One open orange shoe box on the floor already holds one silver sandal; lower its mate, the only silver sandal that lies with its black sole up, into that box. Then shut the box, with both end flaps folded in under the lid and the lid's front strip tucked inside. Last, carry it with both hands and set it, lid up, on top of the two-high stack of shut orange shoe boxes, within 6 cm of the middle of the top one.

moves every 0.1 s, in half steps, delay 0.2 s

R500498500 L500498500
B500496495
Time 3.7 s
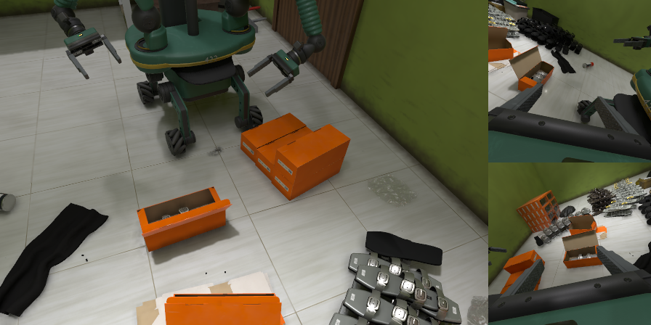C545 R383643503561539432422518440110e384551559 L516662515419542459448481583110e538571576

B499485483
R498498501 L498496501 B498471466
B497458451
B497449441
B496444435
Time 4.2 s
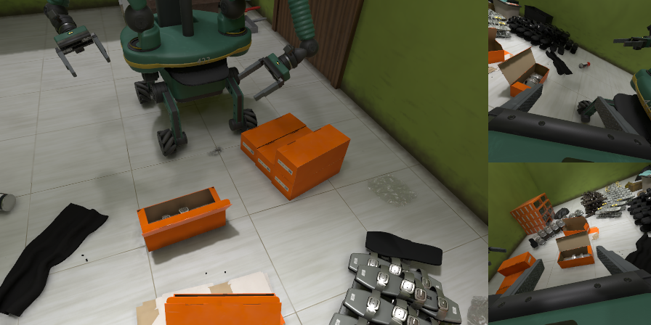C545 R369642504556539427418517446110e376551560 L502662507416542465454481587110e530571569

B495443433
B495446436
B496454444
B497465457
B498478472
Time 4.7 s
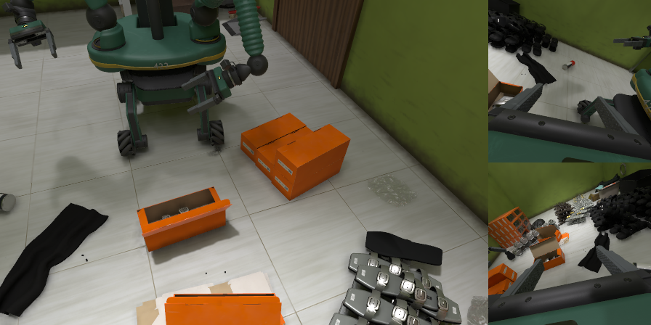C545 R318643515538539416407518467110e339551568 L448662486411542486476481595110e492571540

B500492488
B505502498
B513509500
B522514499
B529519498
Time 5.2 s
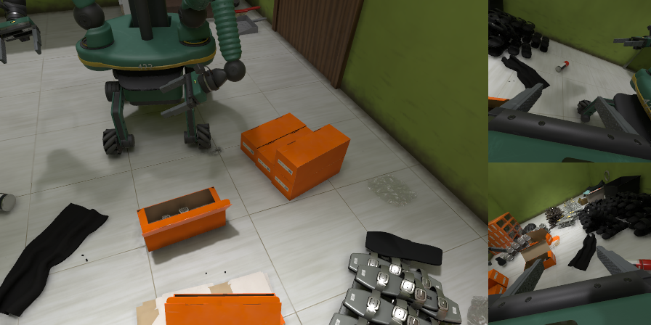C545 R307642520532539414405518473110e328551573 L434662481410542492483482597110e477571531

B536523498
B543527497
B549531496
B552534496
B555536496
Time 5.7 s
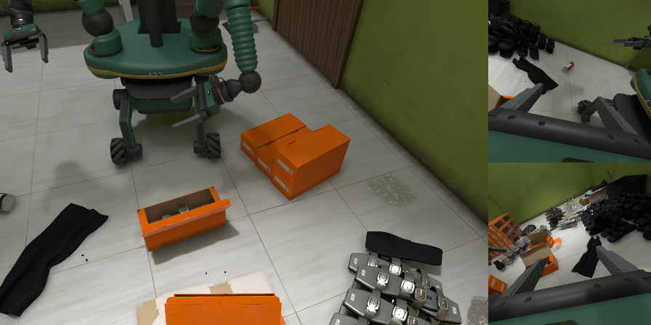C545 R320643503531539413405518474110e340551558 L447662464410542493484481597110e489571515

B557537496
B557537496
B556537496
B554535496
B550532496
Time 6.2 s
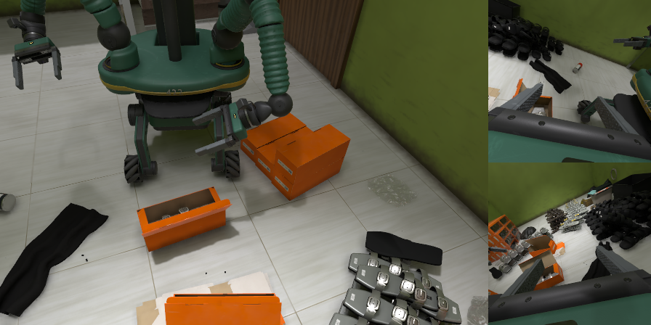C545 R342643476529539413405518476110e362551531 L468662435409542494485481597110e510571486

B545529496
B540526497
B533522498
B525517498
B517511498
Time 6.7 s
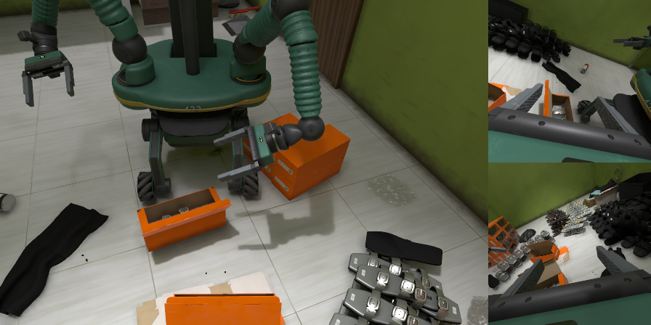C545 R359643454528539412404518477110e381551507 L485662411409542496487481597110e529571460

B509505499
hold
hold
hold
hold
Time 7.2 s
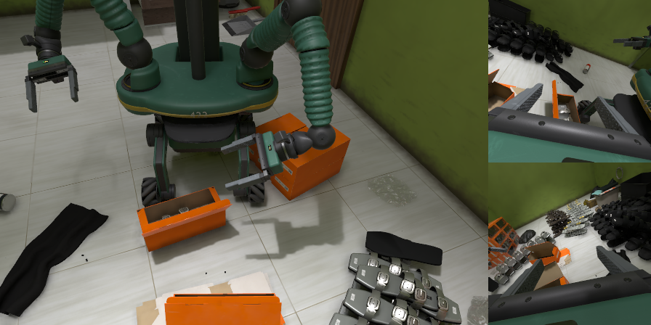C545 R363643448528539412404518478110e387551500 L489662405409542496487481597110e534571452

hold
L502504499
L506518494502498496500e509508495
L512538488505494490500e516514492
L519556481506490487500e525522492
L526574473507486484500e535532488
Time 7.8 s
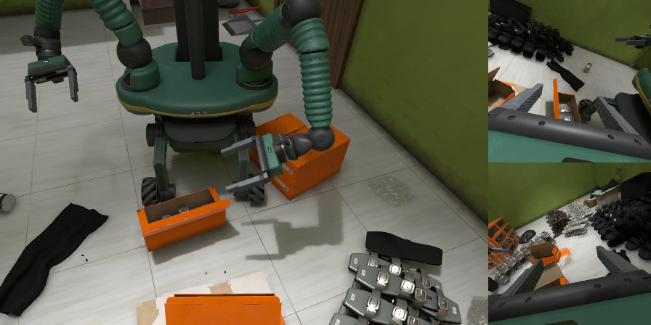C545 R363643448528539412404518478110e387551500 L489665404410544496486480597110e535572451

L532588464507482481500e544540487
L538596455507476477500e550544490
L547600443504470476500e558552495
L556600431502464476500e566560500
L567594414499458475500e572568507
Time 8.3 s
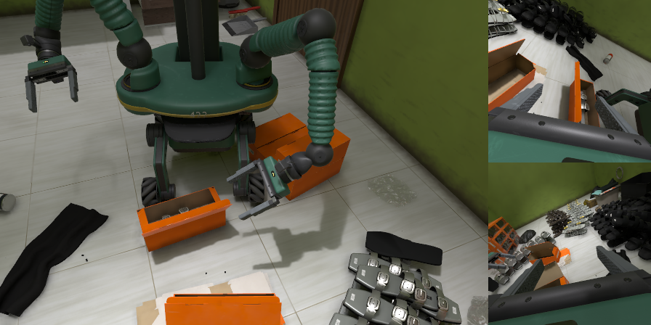C545 R363643448528539412404518478110e387551500 L497687395420558486467478592110e545581448

L584580400495448477500e576572517
L606564386490438480500e578578528
L632544378485428483500e581586540
L662522378483418487500e578588551
L695498390481410488500e571588560
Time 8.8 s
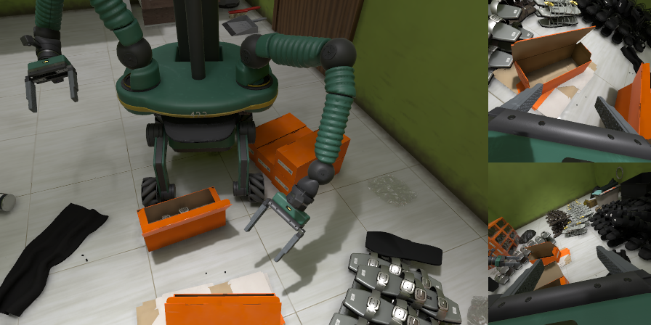C545 R363643448528539412404518478110e387551500 L519709370446570454428489568110e563600451

L726482414480404491500e564590566
L751474447480400494500e557594571
L763476490481400493500e543594567
L757486533488404491500e530590561
L738498571494410490500e519584554
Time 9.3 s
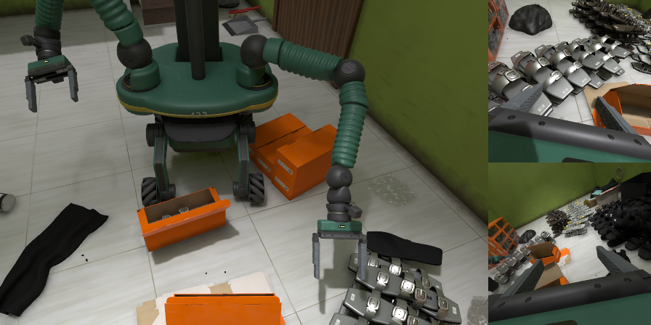C545 R363643448528539412404518478110e387551500 L575709348506563422400501493110e579621465

L710510599499416491500e509576546
L678520619505424492500e502570538
L644522625507432496500e499556533
L611522620508442498500e497544525
L581520605508454498500e496536521
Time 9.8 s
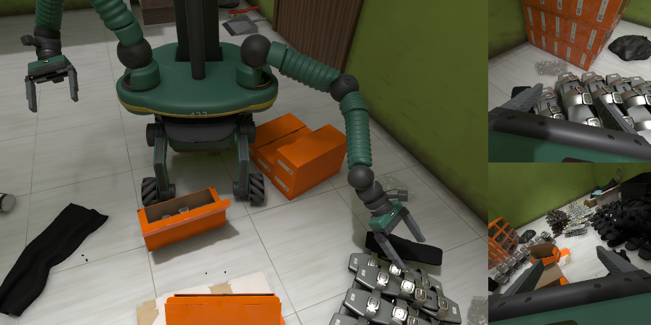C545 R363643448528539412404518478110e387551500 L630711371561560448432507427110e584641478

L554516584506466499500e497528514
L532510556504476500500e495518508
L514500527
L502498508502496499500
hold
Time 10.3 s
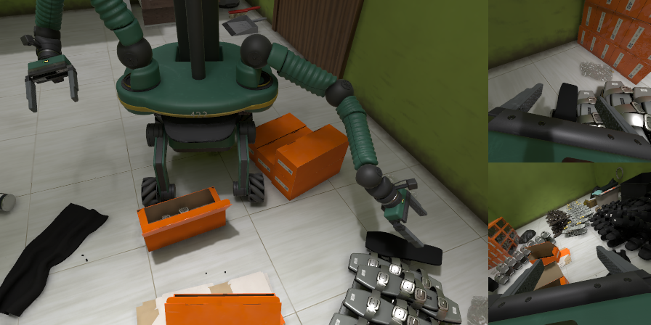C545 R363642448528539412404518478110e387551500 L646716393574562474459511410110e583649484

hold
hold
L500496500
hold
L500492500
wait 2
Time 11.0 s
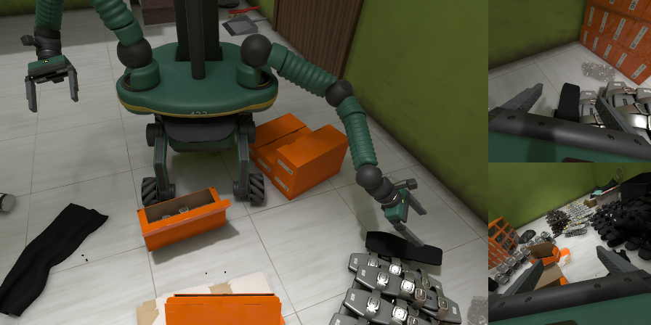C545 R363643448528539412404518478110e387551500 L646716393575562475460512409110e583650484

hold
R498500501 L498498501
R498508501e500512500 L498506501e500512500
R498524501e503528501 L500522500e500528500
R500540500e502542499 L500538500e500542500
R500546500e500546500 L500544500e500546500
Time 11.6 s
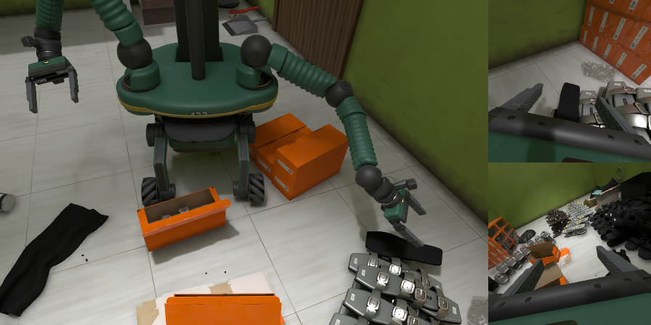C545 R363644448528539412404518478110e386552500 L646717393575562475460512409110e583650484

R500542500e503544501 L500540500e500544500
R499530503e504534500 L500528500e501534502
L500510500
hold
hold
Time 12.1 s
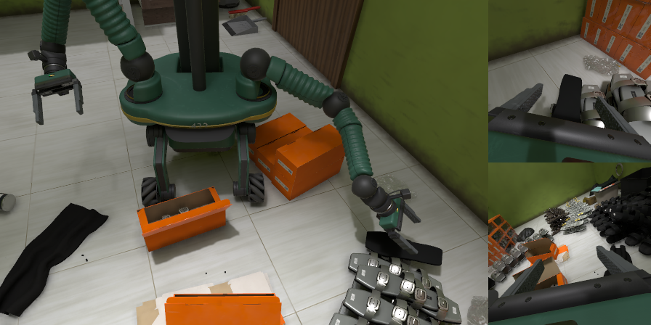C545 R363655448528539412404518478110e387563500 L646728393575562475459512409110e583661484

R500500500
hold
L502502499500500500476
L515530493505498497500
L528558485509498495500
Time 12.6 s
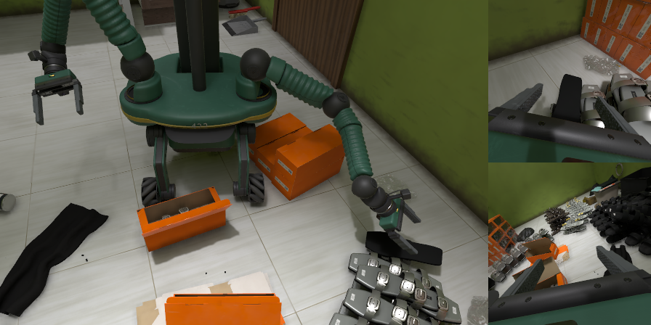C545 R363655448528539412404518478110e387563500 L646728393575562475460512409109e583661484

L533566485509498495500
L529558490507498496500
L523546495
L516536500
L514530501
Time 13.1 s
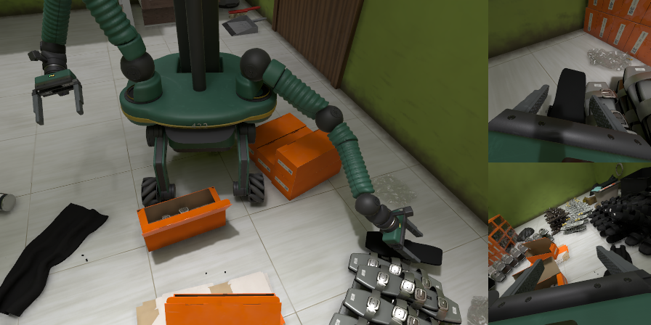C545 R363655448528539412404518478110e387563500 L653742390577561480462519410086e576667471

L513528499
L507516500
L503504501
hold
L500496500500500500460
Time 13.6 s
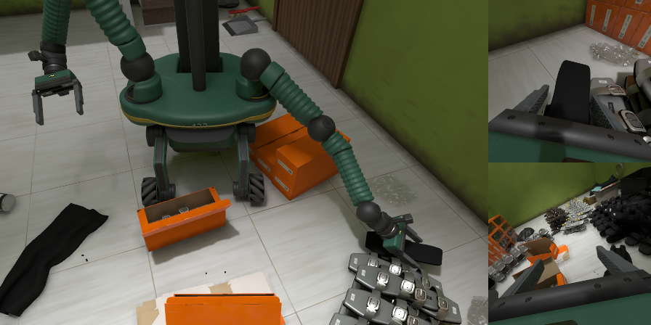C545 R363655448528539412404518478110e387563500 L656750390577561480462519410086e569671463

L498496501500500500460
L500496500500500500461
L500496500
hold
hold
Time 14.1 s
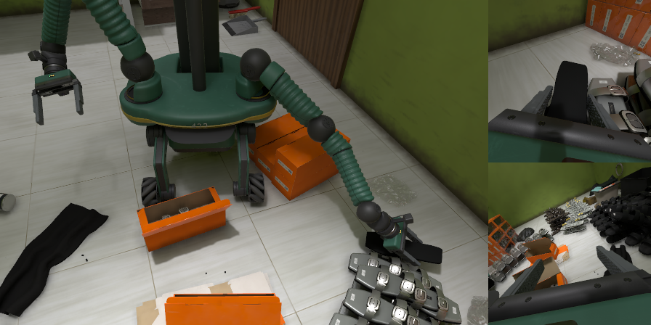C545 R363655448528539412404518478110e387563500 L656750390577561480462519410069e569671463

hold
hold
hold
R502508496501496502500 L498466501
R506518491502494503500 L496434500500504500500
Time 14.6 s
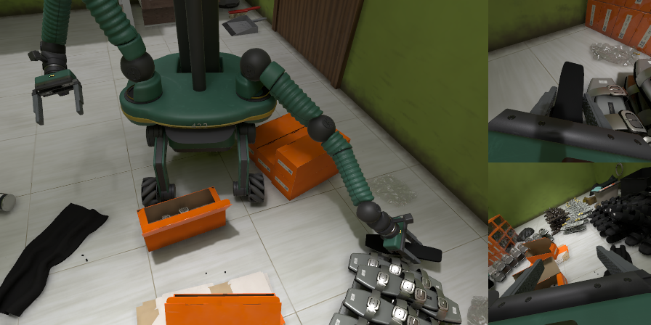C545 R363655448528539412404518478110e387563500 L656750390577561480462519410053e569671463

R508524490502492503500 L488404503500510500500
R508524490501492502500 L474392504500516500500
R508524490502492503500 L465384505500522500500e556448588
R507524489504492502500 L458386507500526500500
R507524489504492502500 L450390507500528500500
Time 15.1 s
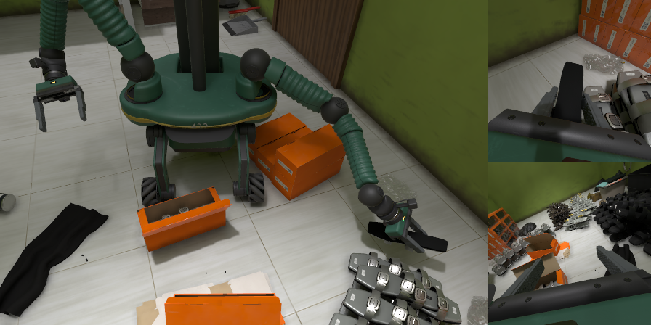C545 R365660446532541415405516472110e383565499 L652730391575561474454519413050e581662477

R508524490502492503500 L443394502500530500500
R508522490502492503500 L429406487500534500500
R508522490502492503500 L417420471501536502500
R508524490502492503500 L408442453501538502500
R508524490502492503500 L403460437499536503500e501478490
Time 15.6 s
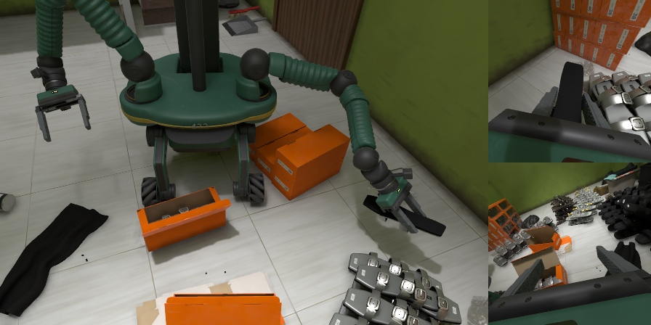C545 R367667443537544418407514465110e378567497 L636705390565560454432519429050e589648496

R508524490502492503500 L401476429499534503500e498490473
R508522490502492503500 L400486428500534504500e495496465
R509522492502494503500 L397490431500534504500e494496464
R509522492502494503500 L396490437500532504500e493494462
R511524491502492503500 L394490441500532504500e492492460
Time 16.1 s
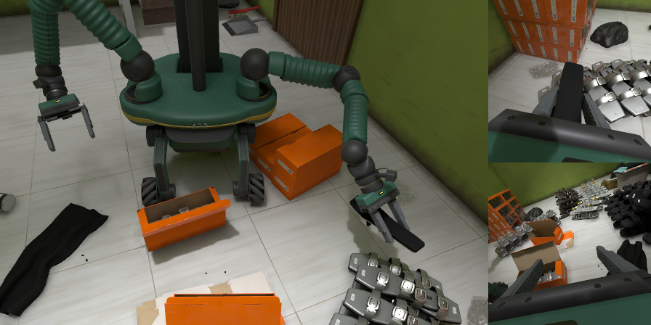C545 R370673440542547422410512459110e373570495 L611698373546562437413518453050e590642493

R510522489502492503500 L390490446500534504500e492488463
R508522490502492503500 L388490451500534504500
R509522492502492503500 L388490458501532502500
R509524492502492503500 L387490464501532502500
R508522490502492503500 L382490469502532503500
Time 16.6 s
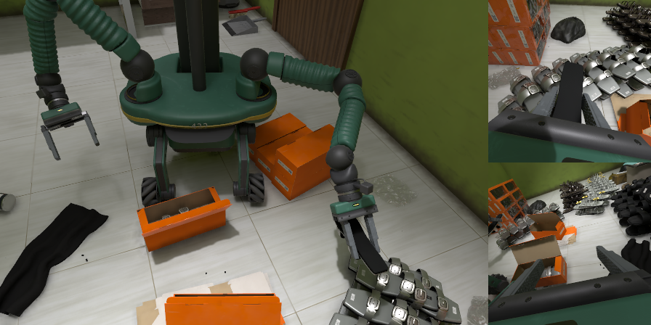C545 R372679438545549426412510453110e369573492 L586697359526564428404515478050e587640483

R508522490502492503500 L383490473502534503500e486488462
R509522492500492504500 L382490479502534503500e486492462
R511522491500492504500 L380490484502534503500e484494463
R511522491503492505500 L379488490502534503500
R511522491503492505500 L379492497504534502500
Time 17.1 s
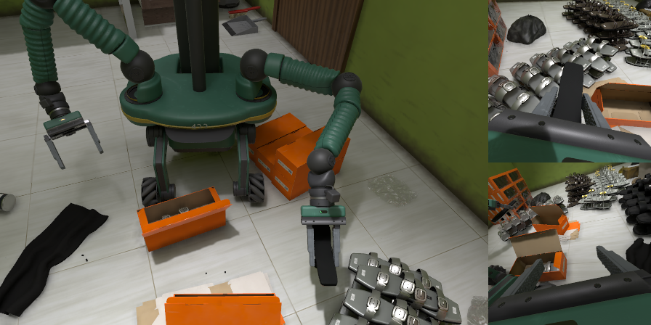C545 R375686435549552430416507446110e365576489 L552696350500566424401512511050e584637473

R509522492500492504500 L379492501504534502500
R509522492500494504500 L379490508504534502500
R509522492502494503500 L380490515504534502500e475492463
R512520493502492503500 L381490521504534502500
R512522493500492504500 L382492525504536502500
